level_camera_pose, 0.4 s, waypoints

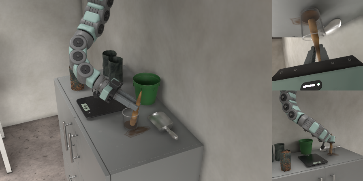R 14 738 1133, 85 41 -32, 34 1 94, 17. Camera 850, 1 51 86, 100 -2 0
R503684533585541468534501594017

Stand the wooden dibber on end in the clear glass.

R504684533585541468534501594034
